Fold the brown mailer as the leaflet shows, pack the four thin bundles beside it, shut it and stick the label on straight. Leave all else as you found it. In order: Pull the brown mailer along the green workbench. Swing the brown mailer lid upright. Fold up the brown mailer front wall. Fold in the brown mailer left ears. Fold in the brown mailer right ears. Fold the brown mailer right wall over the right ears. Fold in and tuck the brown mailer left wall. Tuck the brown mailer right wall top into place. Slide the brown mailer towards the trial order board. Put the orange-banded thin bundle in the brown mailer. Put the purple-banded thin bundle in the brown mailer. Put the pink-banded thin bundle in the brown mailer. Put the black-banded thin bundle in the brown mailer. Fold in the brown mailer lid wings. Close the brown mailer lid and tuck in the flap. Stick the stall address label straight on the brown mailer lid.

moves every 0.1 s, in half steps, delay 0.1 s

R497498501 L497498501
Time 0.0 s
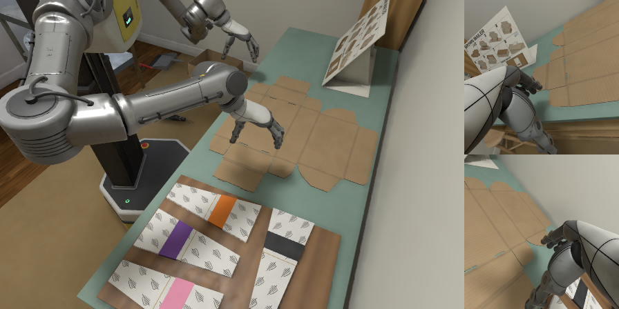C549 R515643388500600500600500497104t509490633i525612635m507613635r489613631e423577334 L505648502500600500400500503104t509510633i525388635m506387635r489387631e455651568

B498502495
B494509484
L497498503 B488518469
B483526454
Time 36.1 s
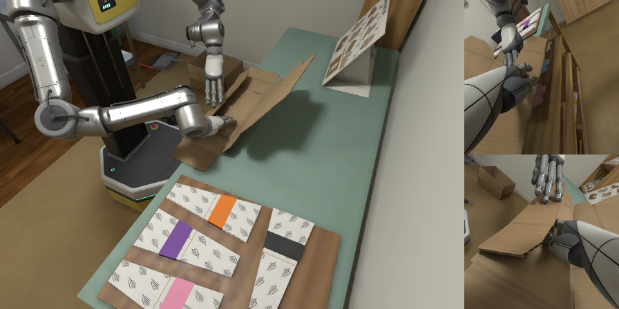C549 R481685424504600503548496588041t530603601i529656604m504666610r481656605e384630391 L478677485502600497497503600039t531395601i529345604m506335611r480335594e474639598

Rt498493508m500475521 L466502521487496502500m498498498r494508510
Rt498494507 L459506525485496501500m501499499r497507508
Rt499495506m500474522 L457516524485498501500m502500501r497505505
Rt499496505 L458524520485500501500r498505505
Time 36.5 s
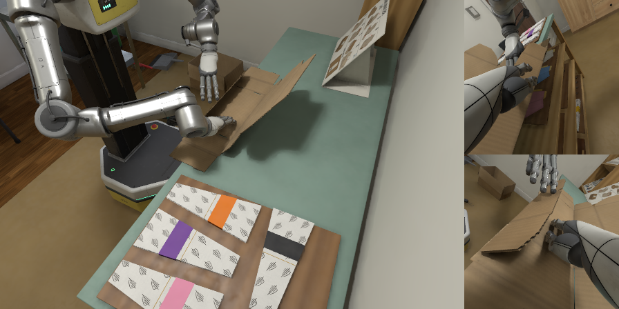C549 R481685424504600503548495588041t530604600i529656604m504667609r481656605e384630391 L472677488502599486495514599040t531395601i529345604m503334609r475343604e466643606

Rt499497504m500473523 L458530520485500501500r501503504
Rt499498503 L458532520487500500500r503502503
Rt499495506 L467526519492500499500r505500500
Rt499496505m500472524 L482512509r505498498
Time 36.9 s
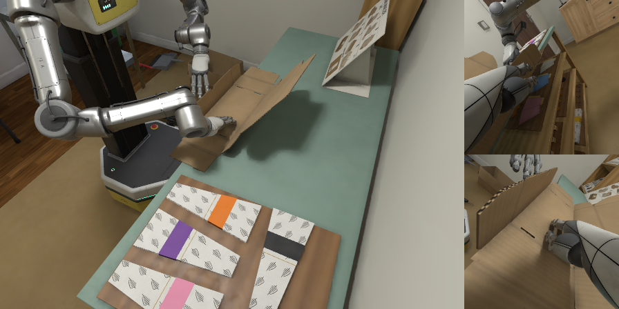C549 R481685423504600503548495588041t531605599i529656604m504667608r481656605e384630391 L463682492502597475496525597039t531395601i529345604m505334610r475347608e452646615

Rt499497504 Lr504497497
Rt499498503m500471524 L500502500
Rt500499502
Rt500500501
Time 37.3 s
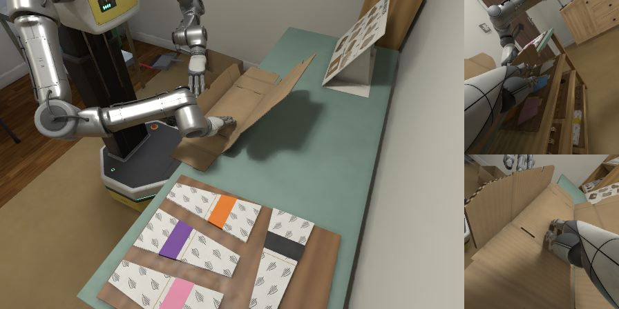C549 R481685423504600503548495588040t531605599i529656604m505668608r481656605e384630391 L460683494502596473495527596039t531395601i529345604m505334610r480344606e449647617

R492526498t500501500m500470525
Rt500501499 L500502500
Rt500501499
hold
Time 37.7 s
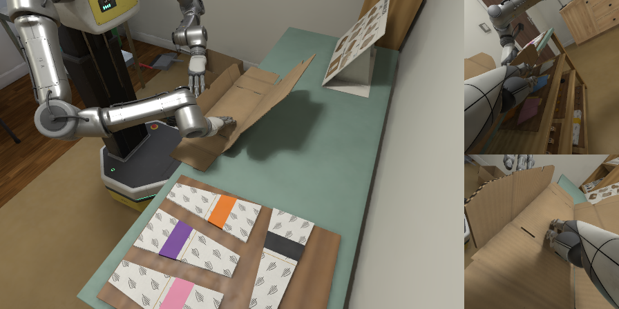C549 R481686423504600503548496588039t531607598i529656604m505668608r481656605e384630391 L460684494502596473495527596039t531395601i529345604m505334610r481344606e449647617

Rt500499502i500499500
Rt499498503
L503498505
Ri500499500 L520492536501504503500
Ri500501498 L540486573503510505500
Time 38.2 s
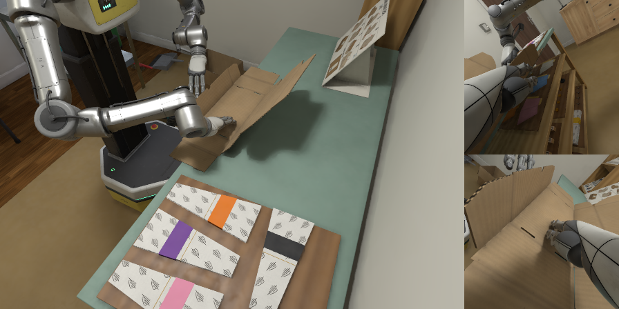C549 R481685423504600503548495588038t531607599i529655605m504667608r481656605e384630391 L461683495501596473496527596039t531395601i529345604m505334610r481344606e449647618

L553482592505514506500
L554480595506514506500
Rt499498503i501501497 L553480592506512508500e564362562
Ri501501496 L551480592506512508500
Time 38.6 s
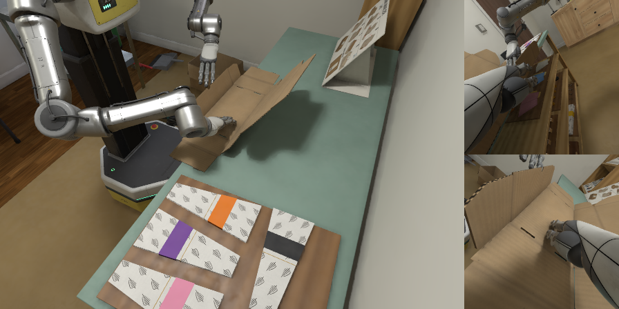C549 R481685423504600503548495588038t531606599i529655605m504667608r481656605e384630391 L472679515496597477504523597039t531395601i529345604m505334610r481344606e463624633

Rt499497503i501502495 L550480593508508509500
Rt500498502i501503494 L552482594512504510500
Rt499496505i500501500 L551482592513502512500
L548480587513498512500
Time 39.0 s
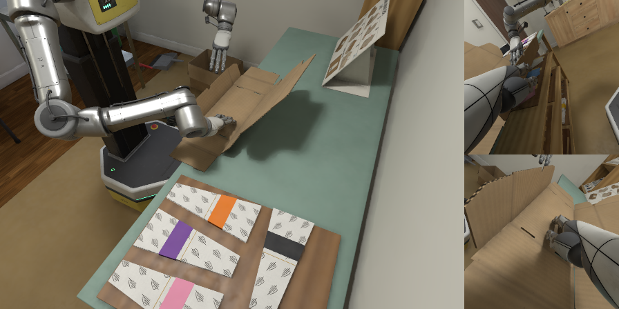C549 R481685423504600503548496588040t531606599i530657600m505667608r481656605e384630391 L483675535489598483508518598039t531395601i529345604m505334610r481344606e474592642

Rt499496505i499497505 L542480574512492516500
Rt499495505 L535484561511488518500
Rt499495506m501470524 L528486543508482521500
L525486527505476523500
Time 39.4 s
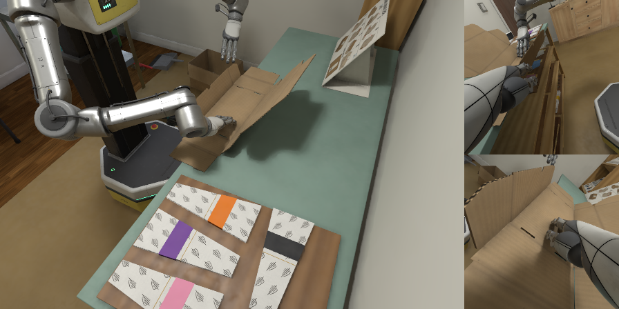C549 R481685423504600503548496588039t531606599i529655604m504667608r481656605e384630391 L490672550480597488501512599039t531395601i529345604m505334610r481344606e475575644

L522488515503472524500
Rt499495506 L520488510503470524500
L519486506501470523500
Rt498494506 L520486502502470521500
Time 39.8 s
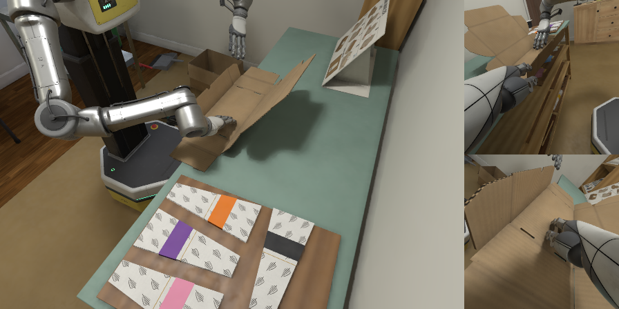C549 R481685424504600503548495588039t531606600i529655605m504666609r481656605e384630391 L495669554464592484476508597039t531395601i529345604m505334610r481344606e474572645

L520488498502470521500
L523488495500470521500
Rt499495505 L521496488494470519500
L520504477488470517500
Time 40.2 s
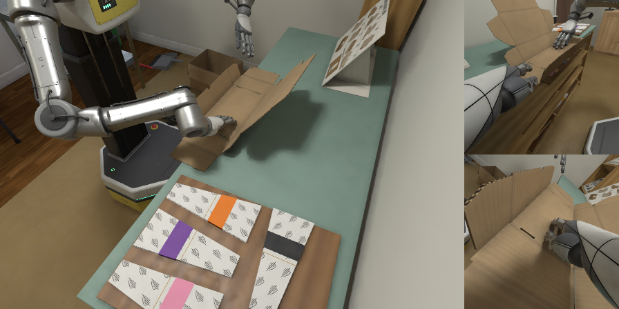C549 R481685424504600503548495588040t530604600i529655605m504666609r481656605e384630391 L500666553455585474453502588039t531395601i529345604m505334610r481344606e473571645

Rt499495506 L522508469487468515500
Rt499495507 L524512465486468512500
Rt499496506 L523514461484468512500
Rt499496505 L523512459484468512500
